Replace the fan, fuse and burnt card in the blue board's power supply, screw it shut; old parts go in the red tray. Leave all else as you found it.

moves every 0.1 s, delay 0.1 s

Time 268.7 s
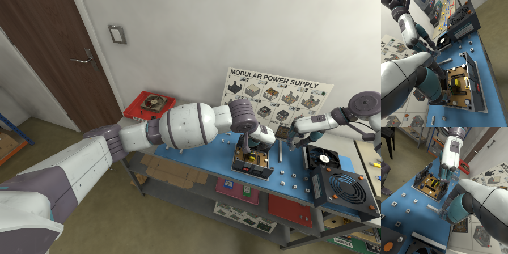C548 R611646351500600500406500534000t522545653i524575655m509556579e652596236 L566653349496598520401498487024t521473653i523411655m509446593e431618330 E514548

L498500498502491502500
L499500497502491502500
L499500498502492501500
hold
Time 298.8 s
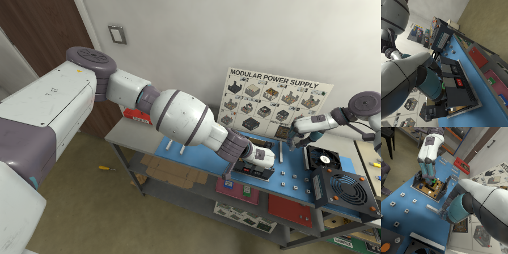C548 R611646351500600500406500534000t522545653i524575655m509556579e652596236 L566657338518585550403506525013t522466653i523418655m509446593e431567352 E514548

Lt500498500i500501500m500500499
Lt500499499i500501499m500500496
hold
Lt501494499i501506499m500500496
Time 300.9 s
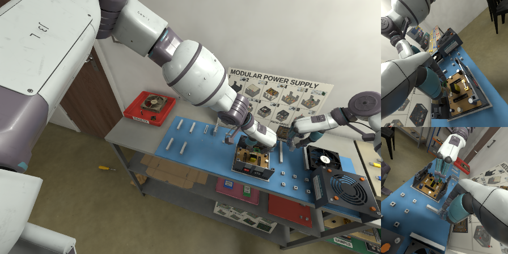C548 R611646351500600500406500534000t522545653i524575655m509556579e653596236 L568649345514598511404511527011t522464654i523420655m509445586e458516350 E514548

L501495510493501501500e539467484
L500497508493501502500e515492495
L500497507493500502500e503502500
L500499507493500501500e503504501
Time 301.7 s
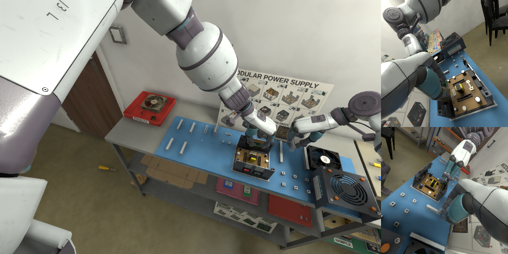C548 R611646351500600500406500534000t522545653i524575655m509556579e652596236 L569646350511599496405512527011t522464654i523420655m509445586e468510346 E514548

L501494506503499499500
L501495504504500499500
L502495504504500498500e489503503
L502495504504500498500e487505504
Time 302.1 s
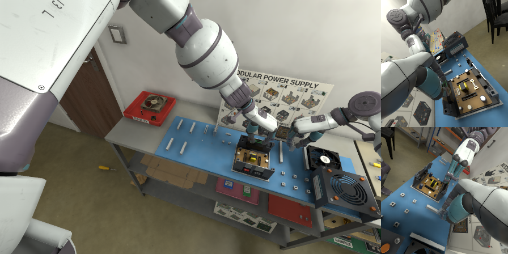C548 R611646351500600500406500534000t522545653i524575655m509556579e653596236 L570643354513599501405512527011t522464654i523420655m509445586e466509347 E514548

L501498504504500499500
L502497504504500499500
L502498504503500498500
L501499503503500498500
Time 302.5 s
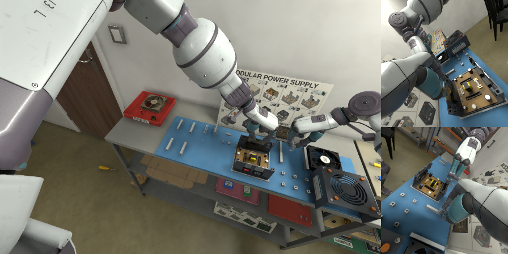C548 R611646351500600500406500534000t522545653i524575655m509556579e652596236 L571642355515599506405513528011t522464654i523420655m509445586e462511348 E514548

L500499504503500499500
L501498503
Lt499499500
Lt499501501i499498501m500500507
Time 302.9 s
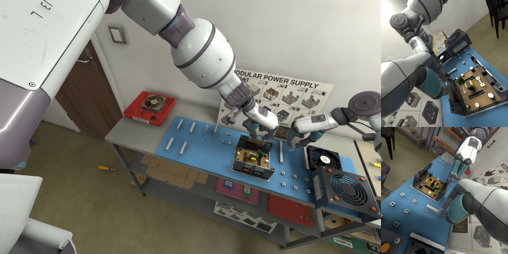C548 R611646351500600500406500534000t522545653i524575655m509556579e653596236 L571642356516598508405513528004t522459653i524424654m509445586e461511348 E514548

Lt499498501i500501501
Lt500496500i500502501
Lt500494500i501505500
Lt500494500i501505500
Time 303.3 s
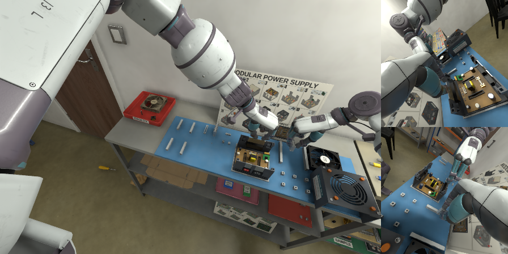C548 R611646351500600500406500534000t522545653i524575655m509556579e653596236 L571642356516598508405513528000t522456653i524426655m509446592e461511348 E514548

Lt500495500i501506500
Lt500495500i501505500
L501500498t500496500i501506500
L505500489t500498499i500503499
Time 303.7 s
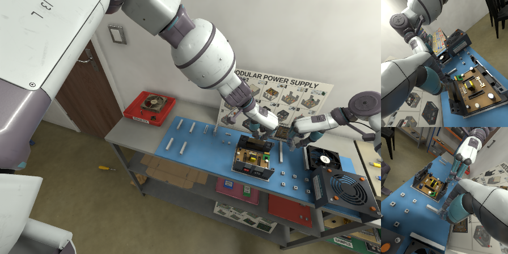C548 R611646351500600500406500534000t522545653i524575655m509556579e652596236 L571642356516598508405513528000t522451654i525431655m509446592e461511348 E514548

L509502480501500500500t500497499i500503499m500500499
L510506479504499499500t500504500i499495500
L509510484507499498500t500515500i498484501m499500500
L507513488509498497500t501515500i498481500m500500501
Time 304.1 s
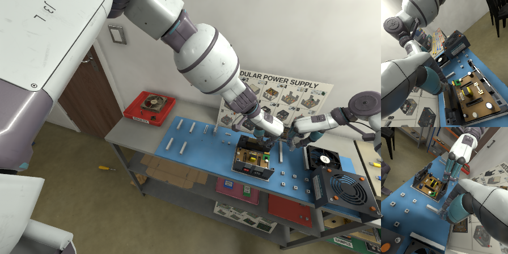C548 R611646351500600500406500534000t522545653i524575655m509556579e652596236 L575644349517598513405512528000t522455654i524427656m509445592e460516350 E514548

L507513491510498496500t500517500i498485499m500500501
L506514492510498496500i499492499
L507515492510498497500t499507500
L507515492511498497500
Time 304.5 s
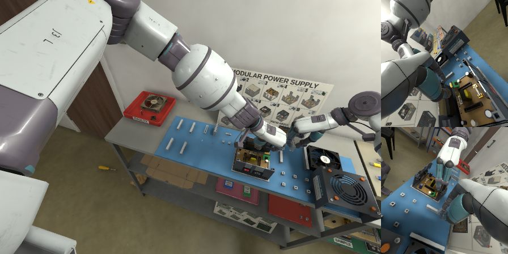C548 R611646351500600500406500534000t522545653i524575655m509556579e653596236 L578650346520594527405513527022t522471653i522412655m509445593e455530353 E514548

L508514492511498496500
L506512493509498496500
L504510495506499497500
L502505497504500499500
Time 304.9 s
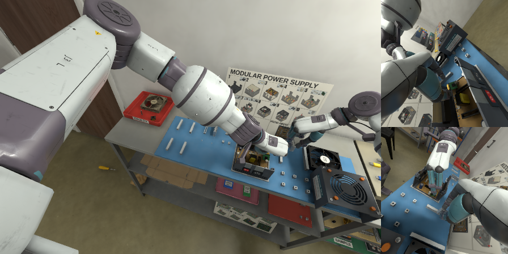C548 R611646351500600500406500534000t522545653i524575655m509556579e653596236 L581655344523589539405514527023t521472653i522412655m509445593e452545354 E514548

L501502499
hold
hold
hold
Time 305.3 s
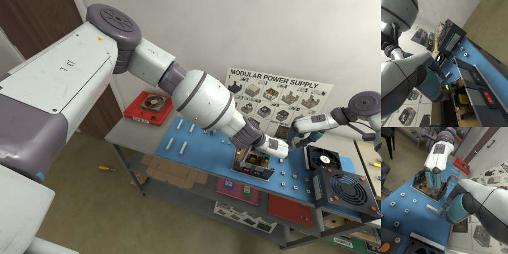C548 R611646351500600500406500534000t522545653i524575655m509556579e652596236 L581655343524588540405513527023t521472653i522412655m509445593e452546354 E514548

L500501500t500498500i500501500
L501505501
L502509502
L502511503i500501500
L502510504
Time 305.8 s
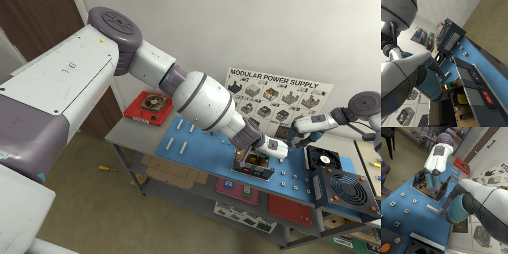C548 R611646351500600500406500534000t522545653i524575655m509556579e653596236 L582658344524588540405513527021t521471653i522412655m509445593e453548354 E514548

L502509504
L501507503
L501504502t501501500
L500503501
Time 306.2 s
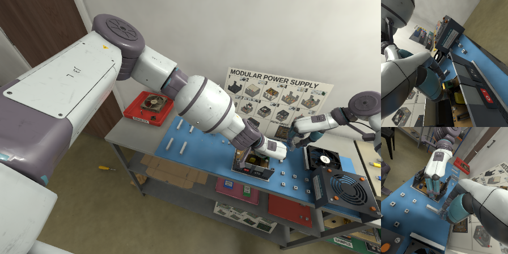C548 R611646351500600500406500534000t522545653i524575655m509556579e653596236 L582661345523588540405513527019t520469653i522413655m509445593e454550354 E514548

hold
Lt502499500i500502500
Lt502495500i501505500
Lt502492500i501508500
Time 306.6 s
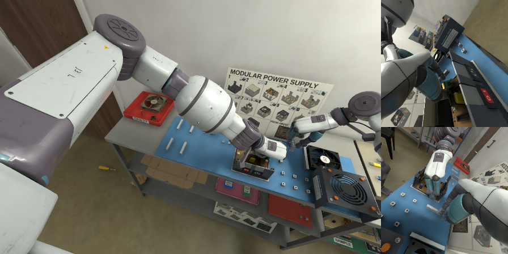C548 R611646351500600500406500534000t522545653i524575655m509556579e652596236 L582661345523589540405513527016t520467653i523415655m509445593e454550354 E514548

Lt501491500i501510500
Lt501499500i500502500
Lt500499499i500503499m500500497
Lt500496499i500505498m500501496
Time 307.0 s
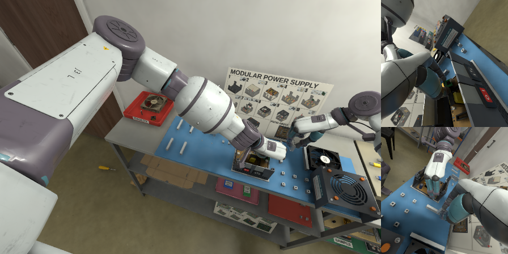C548 R611646351500600500406500534000t522545653i524575655m509556579e653596236 L582661345524588540405513527011t521464653i523419655m509445592e453551354 E514548

Lt500494499i501507499
Lt500493499i501506499m500500496
Lm500500496
hold
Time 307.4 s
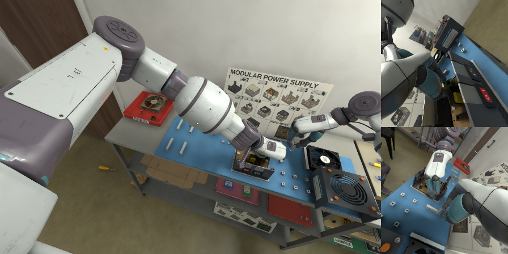C548 R611646351500600500406500534000t522545653i524575655m509556579e653596236 L582661345524588540405513527009t521463653i523420655m509446586e453551354 E514548

Lm500500497
Lm500499498
hold
Lt501499500i500501500
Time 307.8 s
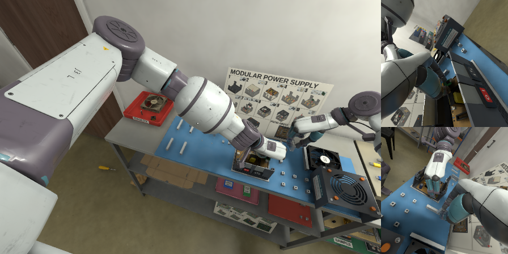C548 R611646351500600500406500534000t522545653i524575655m509556579e652596236 L582661345524588540405513527004t521459653i524424654m509445584e453551354 E514548

Lt500505500i499496500m500500503
Lt500511500i498490500
Lt500512500i498489500m500502506
Lm500502505
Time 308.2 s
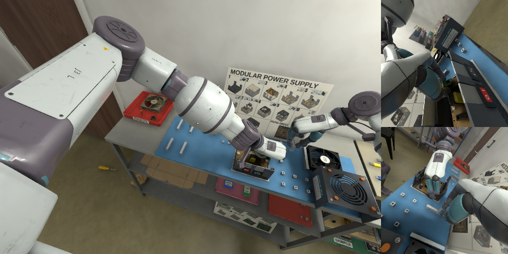C548 R611646351500600500406500534000t522545653i524575655m509556579e652596236 L582661345524588540405513527016t521467652i523415654m509446587e453551354 E514548

Lt500506501m500501504
Lt501506501m500499503
Li500499500
Lt501497500i500503500
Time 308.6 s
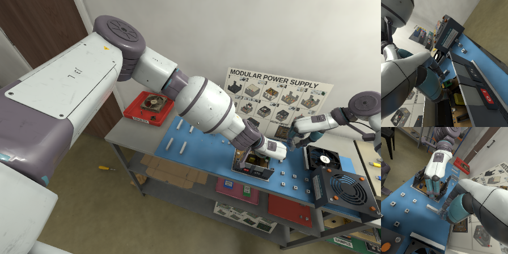C548 R611646351500600500406500534000t522545653i524575655m509556579e652596236 L583661345524588540405513527020t521470653i522412655m509447592e453551354 E514548

Lt501496500i501504500
Lt501496500
Lt500497500i500504500
Lt500498500i500504500
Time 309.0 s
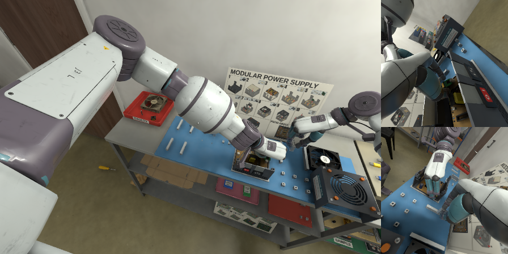C548 R611646351500600500406500534000t522545653i524575655m509556579e653596236 L582661345523588540405513527014t521465653i523416655m509446592e453551354 E514548

Lt500498500i500504500
Lt500497500i500504500
Li500504500
Lt500497500i500504500
